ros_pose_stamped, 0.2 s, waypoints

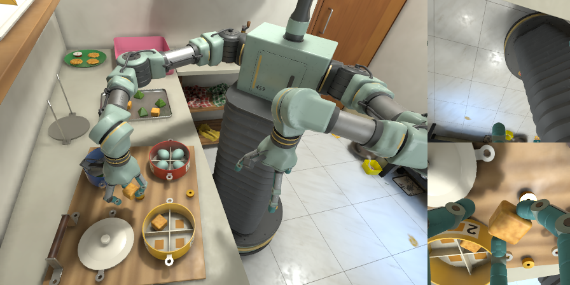R 609 -232 117, 0 0 -100, -100 2 0, 46, tips 0 -35 146, 25 15 148, -24 14 149. L 438 114 238, 0 0 -100, 0 -100 0, 142, tips 0 82 147, 71 -41 147, -71 -41 147. Base. Camera 870 133 732, -67 -29 -69, -48 87 10
right_pose: {position: {x: 0.6094, y: -0.2317, z: 0.1166}, orientation: {x: 0.701, y: -0.714, z: 0.000, w: 0.003}}
right_gripper: {position: 0.0457}
right_thumb: {thumb_x: 0.0000, thumb_y: -0.0354, thumb_z: 0.1463}
right_index: {index_x: 0.0254, index_y: 0.0145, index_z: 0.1485}
right_middle: {middle_x: -0.0242, middle_y: 0.0139, middle_z: 0.1486}
left_pose: {position: {x: 0.4383, y: 0.1144, z: 0.2377}, orientation: {x: -1.000, y: 0.000, z: 0.001, w: 0.001}}
left_gripper: {position: 0.1421}
left_thumb: {thumb_x: 0.0000, thumb_y: 0.0820, thumb_z: 0.1466}
left_index: {index_x: 0.0711, index_y: -0.0410, index_z: 0.1465}
left_middle: {middle_x: -0.0711, middle_y: -0.0410, middle_z: 0.1465}
base: {forward: 0.0000, left: 0.0000, turn_left: 0.000}

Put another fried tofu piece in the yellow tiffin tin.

right_pose: {position: {x: 0.6264, y: -0.2086, z: 0.1141}, orientation: {x: 0.682, y: -0.732, z: -0.001, w: 0.003}}
right_gripper: {position: 0.0426}
right_thumb: {thumb_x: 0.0000, thumb_y: -0.0355, thumb_z: 0.1463}
right_index: {index_x: 0.0235, index_y: 0.0139, index_z: 0.1479}
right_middle: {middle_x: -0.0220, middle_y: 0.0127, middle_z: 0.1473}
left_pose: {position: {x: 0.4382, y: 0.1148, z: 0.2377}, orientation: {x: -1.000, y: 0.000, z: 0.000, w: 0.001}}
base: {forward: 0.0001, left: -0.0001, turn_left: 0.000}
